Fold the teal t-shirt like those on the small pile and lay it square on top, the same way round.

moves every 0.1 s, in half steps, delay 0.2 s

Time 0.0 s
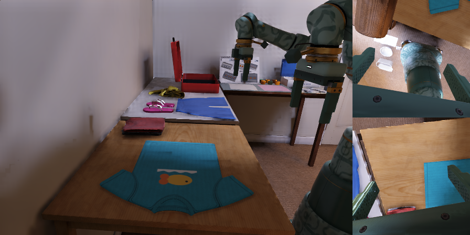C520 R572541492501600500507500400110e641503481 L583542380499600500494500600110e648498349

hold
R492500502501500502500 L491498505501500502500
R478500504500500506500 L475498513499500504500
R466498505498500509500 L460498521498500509500
R456498506499500511500 L449500526499500511500
R448498508500500515500 L441498528499500513500
R444498507500500516500 L436496532500500515500
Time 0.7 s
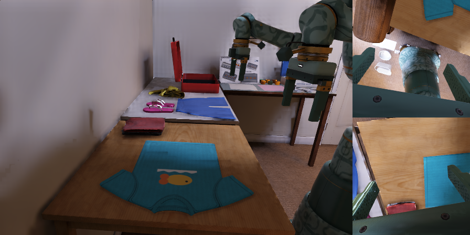C520 R567541493496600499507499400110e639502481 L577542383495600499494501600110e645498352

R442498507500500515500 L433496535500500516500
R440496508498500515500 L431496535500500516500
R442496509498502517500 L435496534500500515500
R449498510500502516500 L440496531500500515500
R455498508501500512500 L447496527499500513500
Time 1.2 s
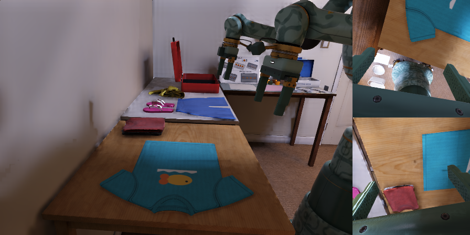C520 R550541495482598498506499400110e630495481 L558541392482598499493500600110e634492363

R462498506501500510500e483488513 L456498522499500511500
R474496505500500508500 L469498515
R490498503 L487498506499500504500
hold
hold
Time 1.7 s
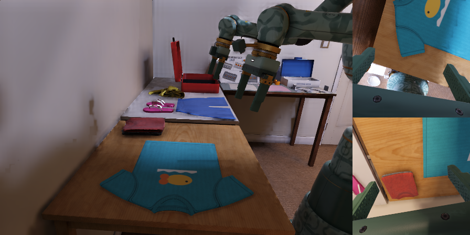C520 R542541497475597498506500400110e627493483 L548541397475597498493500600110e629488369

hold
hold
L502500501
R506500498 L506500498 B502500499
R512498497 L514498496 B505500498
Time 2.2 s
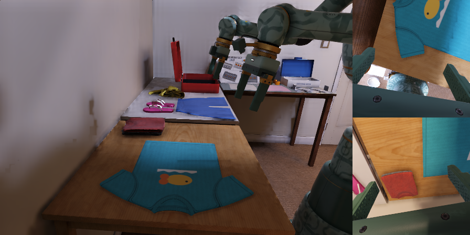C520 R542541497474597498506500400110e627493483 L548541397474597498493500600110e629488369

R515500494500498500500 L519498493 B508500497
R518502491 L523502492502498499500 B511499496
R520500490500498500500 L526502491 B513499496
R523500492500498500500 L531500492500498500500 B514499495
R525500491 L531498492 B514500495
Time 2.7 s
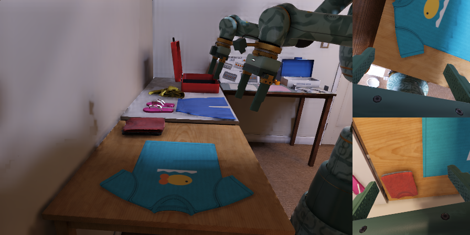C520 R542540497474597498506500400110e627495482 L548541397474597499494500600110e628491367

R525500491500498500500 L529500492500498500500 B513500496
R521498492 L525500491499498498500 B511499496
R515500494 L519500493 B508499497
R510498497 L514498498 B506500498
hold
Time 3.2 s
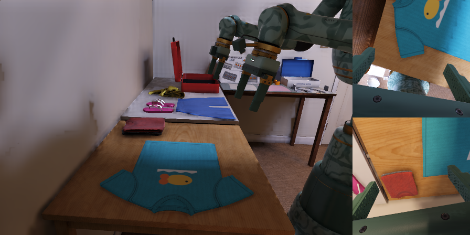C520 R542540497474597499506500400110e626498480 L548541397474597499494500600110e625495363

hold
hold
hold
hold
hold
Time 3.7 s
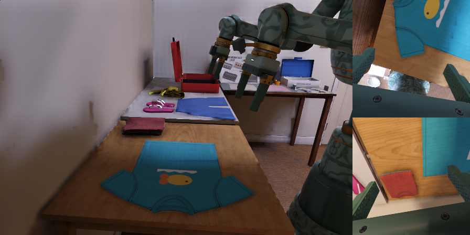C520 R542540496474597498506500400110e625499480 L548541397474597498494500600110e625496363

hold
hold
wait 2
R498498501502498501500
R493496498505494503500
R488494495508486506500
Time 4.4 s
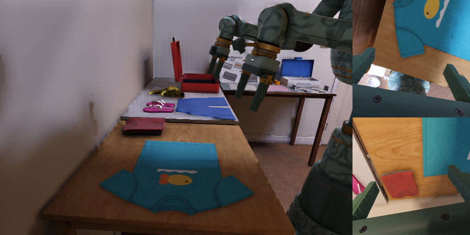C520 R541540497474597498506500400110e625499480 L548541397474597498494500600110e625496363

R481490493513478509500e500502506
R474488488518472512500e501504510
R467486484522466513500e501504510
R463484477527460515500e501504510
R459482470532454518500e503504510
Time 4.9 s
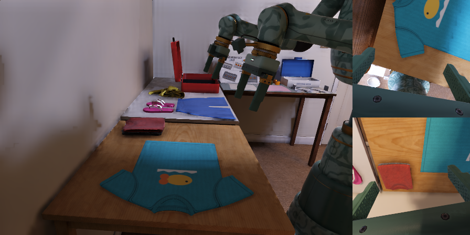C520 R537539495468595503520510403110e625499481 L548541397474597498494500600110e625496363

R456480460535446522500e505504511
R455480450539440523500e504506514
R456482437542436524500e504508515
R460488422546430525500e506508515
R466496414551424528500e509510518
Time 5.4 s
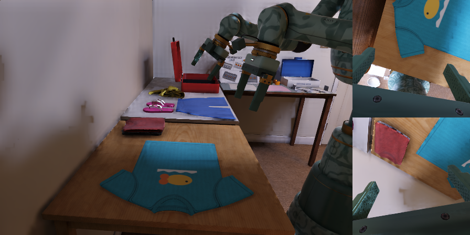C520 R526534486449585512555543429110e625500484 L548541397474597498494500600110e625496363

R473506424560424529500e513512524
R477514452569428533500e514516529
R480520487573436534500
R485522504578438537500
R492520502581438538500e523516539
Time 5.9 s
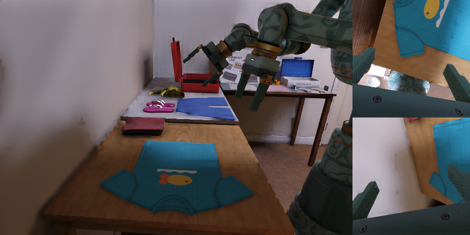C520 R517535468423564508564577504110e627502489 L548541397475597498494500600110e625496363

R495504483584432542500e520514536
R495468450583426548500e509506533
R492416415582420559500e494496531
R500374386581418571500
R521356372578418580500
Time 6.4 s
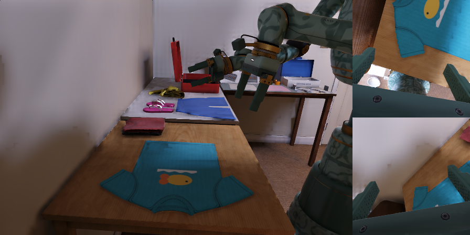C520 R514536464405530489508556583110e631506498 L548541397475597498494500600110e625496363

R551366368579418586500
R578390375578420591500e472480520
R598418386577422593500e472478520
R612450408575426592500e474478519
R620480430573426592500e476478519
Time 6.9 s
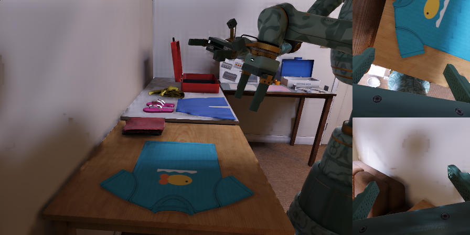C520 R522504432429496430435466568110e625501505 L548541397475597498494500600110e625496363

R620506453570424591500e474476519
R612528478565424588500e474474518
R601544504562426583500e476474517
R586554526561428579500e478474518
R570558545557428574500e479474516
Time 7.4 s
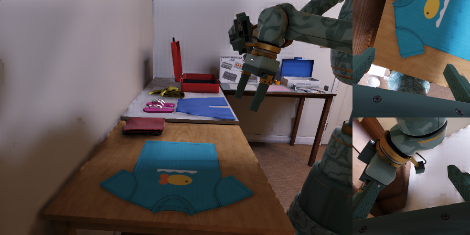C520 R555503415491523403486403478110e618494511 L548541397475597498494500600110e625496363

R552558563556428568500e479474516
R535554575554430562500e481476513
R521548584552434554500e483476513
R507538587548438547500e485478512
R499528587547440543500e485478512
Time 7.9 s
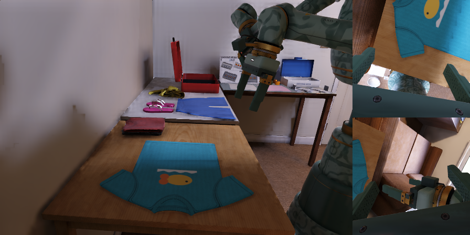C520 R570517428516568428559435452110e614490515 L548541397475597498494500600110e625496363

R490518586543446538500e487480512
R484508579539452531500e488482509
R482502571538458525500e489484507
R479498562533464522500e491486506
R481494553528470519500e493488506
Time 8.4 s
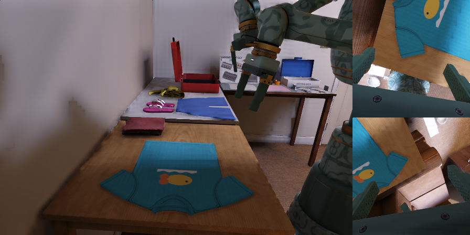C520 R569525453511596474596483479110e611484519 L548541397475597498494500600110e625496363

R485492543525476514500e495490505
R487492535519482509500e495492504
R490494525514486507500e497494503
R495496514507492504500
hold
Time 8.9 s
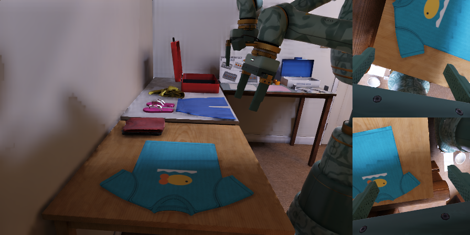C520 R564524465502600496600498500110e610482520 L548541397475597498494500600110e625496363

hold
hold
hold
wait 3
L505496495499508498500
R502498499500500500494 L508494490498516499494
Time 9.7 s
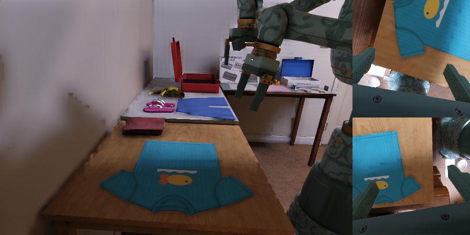C520 R564523466500600500600500503110e610482521 L548541397475597498494500600110e625496363

L509492487498520499500
R500498500500500500494 L511490487497522497496
L510490485497524497500
R500500500500500500495 L510488483497526497496
L514488482496530495500
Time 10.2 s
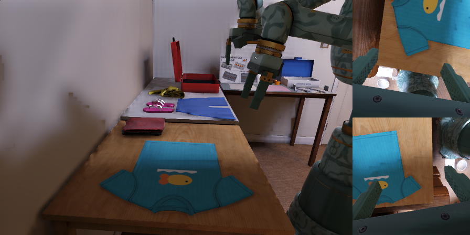C520 R564523466500600500600500503101e610482521 L550539394476597500510502599100e625496359

R502500499500500500495 L514486482496532495495
L515486479496534495500
R502498501500500500495 L515486477496534495495
L517486477496536495500
R500498500501500502494 L517486477496536495494
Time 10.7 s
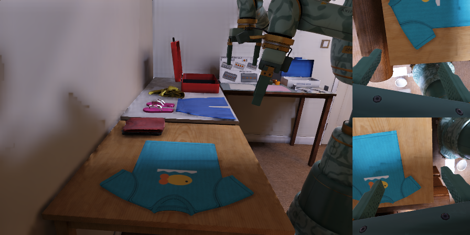C520 R564523466500600500600500503086e610482521 L553536389481598503538505592086e626494353

R500500500 L518486476496538495500
R502500499500500500495 L518486474495538495495
L518486474495538495500
R500498500500500500495 L517484477496538495494
L516484475496538495500
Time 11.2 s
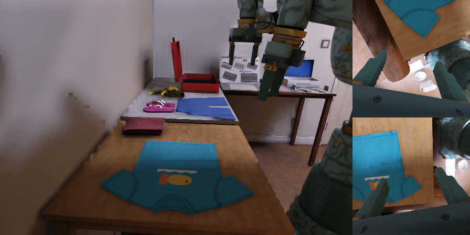C520 R564523466500600500600500503075e610482521 L558532382487599504568506573075e627491346

R500500500500500500495 L516484475495538495495
L517486477495536495500
R502500499500500500495 L517486477496536493496
L515486479496534495500
R502498499500500500496 L515486477496532495496
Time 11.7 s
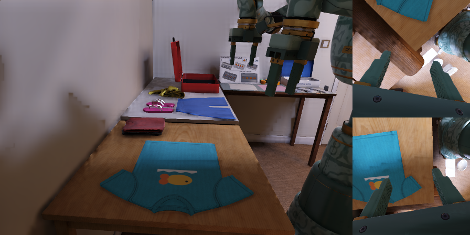C520 R564523466500600500600500503060e610482521 L562528375494600504590504542060e628487339

L515488479496530495500
R501498502500500500497 L513490480497528497497
R501500502 L510490483497526497500e504498493
L510490485497524497497
L511490487497520497500
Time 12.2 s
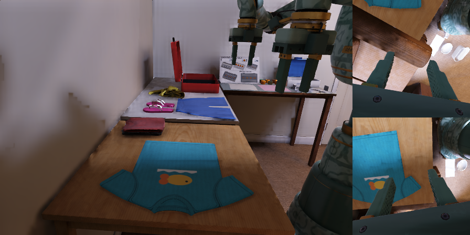C520 R564523466500600500600500503053e610482521 L566525370498600502598502518053e629485335

L509492487498516499500
L504496493499510498500
R500498500500500500497
hold
hold
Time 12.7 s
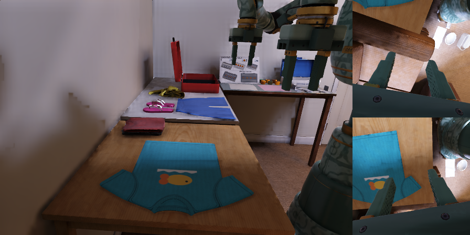C520 R564523466500600500600500503053e610482521 L567523367500600500600500504050e629484334

R502500499
hold
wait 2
B501500500
B503500499
B507500497
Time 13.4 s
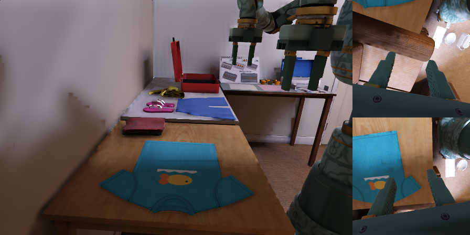C520 R564523466500600500600500503050e610482521 L567523368500600500600500504050e629484334

B512500496
L498500501 B515500495
B518500493
B521500492
B524500492
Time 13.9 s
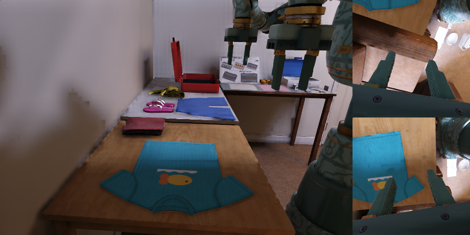C520 R559523467500600500600500502050e606482521 L561523369500600500600500502050e624484334

B525500491
B527500490
B528499490
B528499490
B527500490
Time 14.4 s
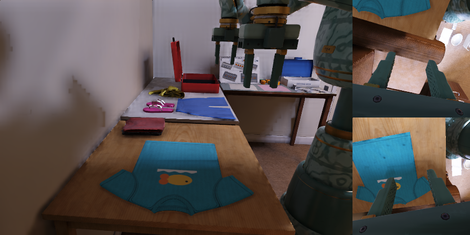C520 R547523471500600500600500499050e596482523 L545523372500600500600500499050e608484335

B525500491
B524500492
B522500492
B519500493
B516500494
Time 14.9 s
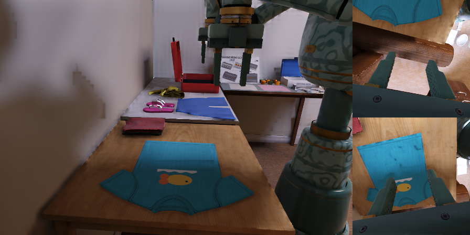C520 R534523475500600500600500495050e585482526 L529523377500600500600500496050e590484338

B513500496
B509500497
B505500498
hold
hold
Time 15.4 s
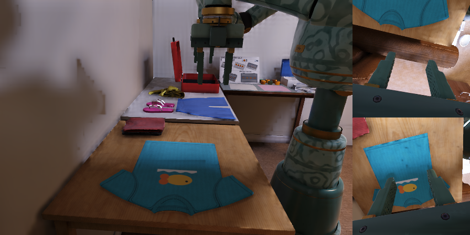C520 R527523478500600500600500494050e579482528 L521523379500600500600500494050e580484339

hold
hold
hold
hold
R502502499 L502502499
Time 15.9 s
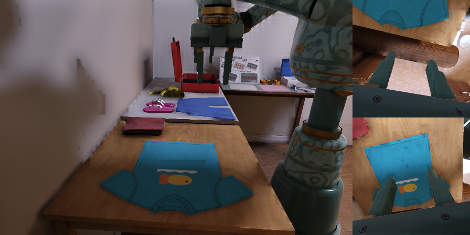C520 R527523478500600500600500493050e578482528 L521523379500600500600500494050e579484340

R502510499e494498508 L502510499e495498491
R502520499e491502513 L500520500e491500484
R500528500e491512513 L500528500e491508484
R500534500e492520510 L500532500e494518487
R501542502e494526510 L500540500e495526489
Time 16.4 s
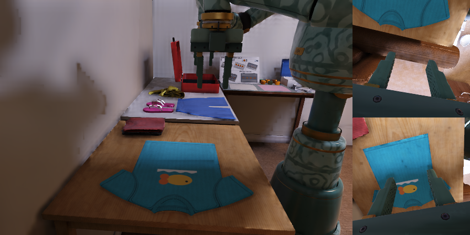C520 R528527478500600500600500493050e578482529 L521527379500600500600500494050e579484338

R501548502e494532508 L500548500e496532493
R500550500e495534505 L502550499e496534493
R502548499e495536505 L500548500e496534493
R502542499e495534505 L500542500e496534493
R502540499e493534506 L502540499e496534495
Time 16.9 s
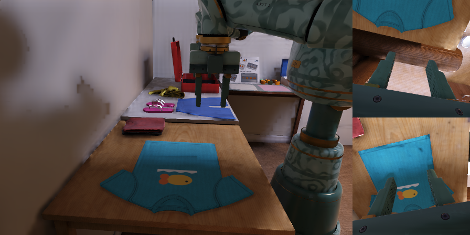C520 R527539478500600500600500493050e576489531 L521539379500600500600500494050e578491335

R500536500e493534504 L502536501e496534495
R500540500e493536504 L500540500e495534495
R500542500e493536506 L500542500e495536495
R502542499e493538506 L500542500e495536495
R502542499e493538506 L500542500e495536495
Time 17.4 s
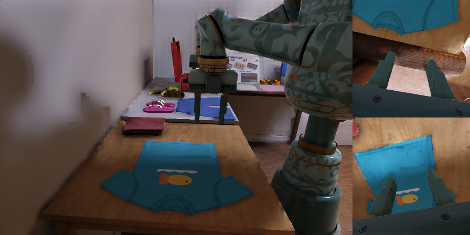C520 R527551478500600500600500493050e574501533 L521551379500600500600500494050e576502333

R502542499e493536504 L502540499e495536495
R500540500e493536504 L502538499e495536495
R500540500e493538504 L500542500e495536495
R501540502499500498500e493538506 L500542500e495536495
R501540502e493536506 L502540499e495536495
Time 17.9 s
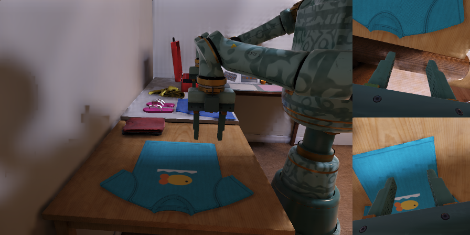C520 R527561478500600500600500493050e573509534 L521561379500600500600500494050e575510332

R502538499e491536506 L502538499e495536495
R502540499e491536506 L500540500e493536496
R500542500e491538506 L500542500e493538496
R500544500e491540506 L502544499e495538495
R502544499e491538506 L502542501e494538493
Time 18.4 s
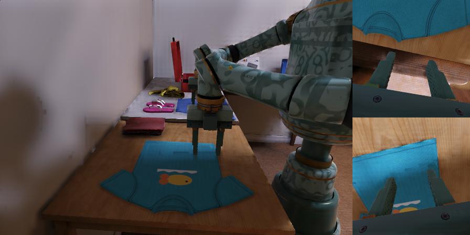C520 R527572478501600500600499493050e571519536 L521573379500600500600500494050e574520331

R502540499e491536506 L500540500e493536496
R501538502e491536506 L500538500e493536496
R501538502e491536506 L500538500e492536494
R500538500e489536507 L502538499e492536494
R501538498e489534507 L502540499e492536494
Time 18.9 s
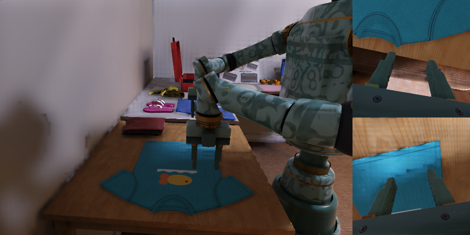C520 R527585478501600500600499493050e568531538 L521585380500600500600500494050e572532329

R502540499e489534507 L500538500e492534494
R501540502e489534507 L500538500e490534494
R501536502e488532508 L502536499e490532492
R500530500e484528511 L502530499e489530491
R502522499e486520508 L500522500e490522492
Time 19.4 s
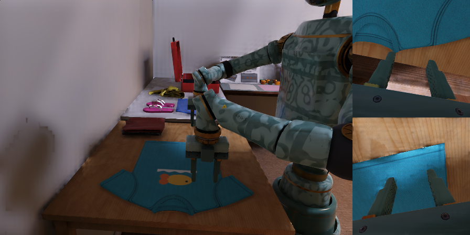C520 R527594478501600500600499493050e566538539 L521594380500600500600500494050e571539327

R502512499e491506505 L500512500e493510496
R502502499501500502500e497496503 Le498500499
hold
hold
hold
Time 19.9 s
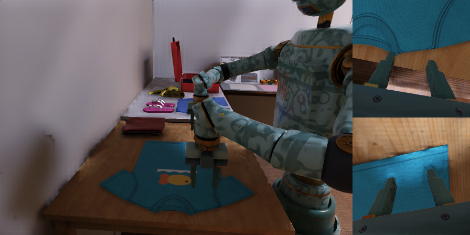C520 R527598478500600500600500493050e563541541 L521598379500600500600500494050e569544325

hold
R502510499 L502508501
R502518499 L502516501
R502526499 L502524501
R502528499 L502530501
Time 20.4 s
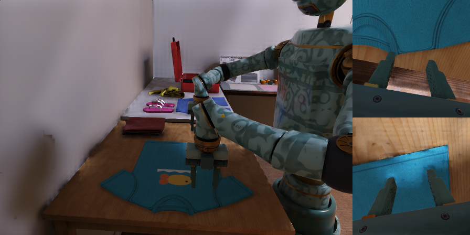C520 R528600478500600500600500493050e563542541 L521599380500600500600500494050e569544325

R502534501 L505534503
R502536501 L503534503
R502538501500498500500 L503536503
R502536499 L503536503
R504534499 L505534503
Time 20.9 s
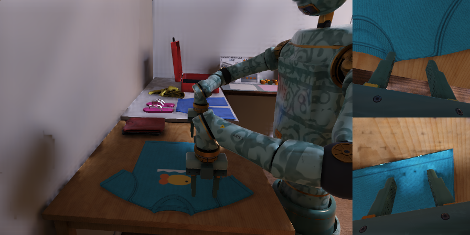C520 R528608478500600500600500494050e565547540 L522608380501600500600500494050e570548327

R504532499 L505530503499500502500
R502528501 L504526501
R502520501 L502520501
R502510499
R502504499
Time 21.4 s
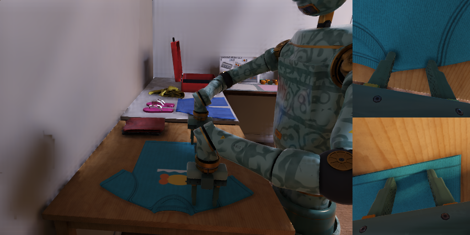C520 R528617478500600500600500494050e567551538 L522616381500600500600500494050e571552328

L500500500
hold
hold
R500502500 L502502499
R500506500 L502506499
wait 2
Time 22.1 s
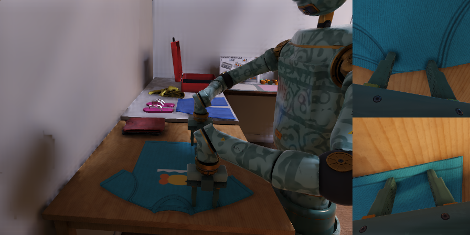C520 R529618478500600500600500494050e567552538 L522617381499600500600501494050e572553329

hold
R500504500500500500493 L500504500499500498493
hold
hold
hold
R500504500500500500495 L502504499500500500495
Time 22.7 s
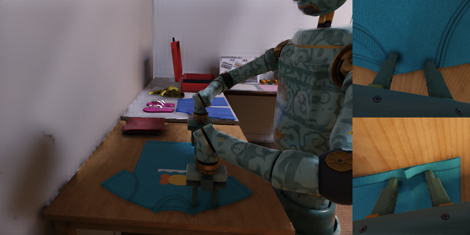C520 R529618478500600500600500494043e567552538 L522617381500600500600500494043e571553329

hold
hold
R500504500500500500495 L502504499499500498495
hold
L502504499500500500497
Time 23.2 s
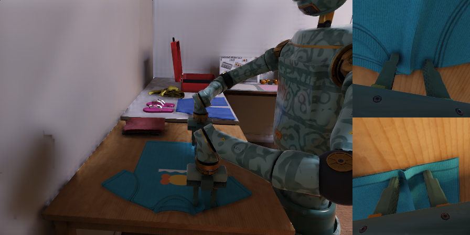C520 R528618478500600500600500494034e567552538 L522617381499600500600501494034e572553329

hold
hold
R502504501500500500492 L502504499499500498497
L502504499499500498496
hold
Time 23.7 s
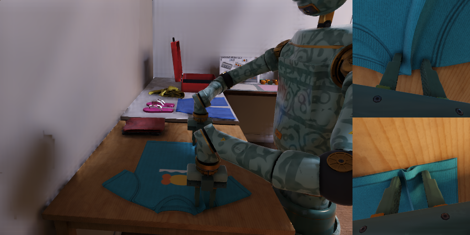C520 R528618478500600500600500494026e567552538 L522617381499600500600501494028e572553329

hold
R500504500500500500496 L500504500500500500495
hold
L502504499499500498497
hold
hold
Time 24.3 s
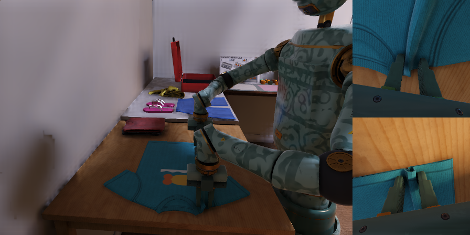C520 R528618478500600500600500494022e568552538 L522617381499600500600501494023e572553329

R500504500500500500494 L502504499500500500497
L502504499500500500496
hold
hold
R502504501500500500493 L500504500500500500494
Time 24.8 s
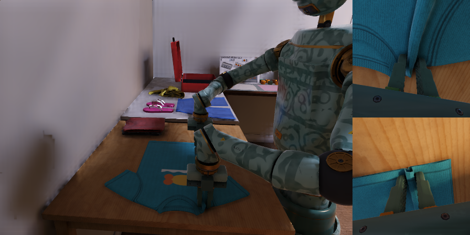C520 R528618478500600500600500494017e568552538 L523617381499600500600501494017e572553329

hold
hold
R500504500500500500497 L502504499499500498497
R500504500500500500496 L502504499499500498496
hold
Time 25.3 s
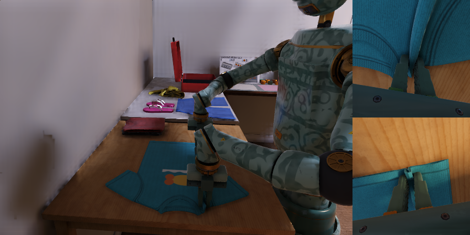C520 R528618478500600500600500494011e568552538 L522617381499600500600501494011e572553329

hold
R502504501501500498494 L502504499500500500494
hold
R502504499500500500500
hold
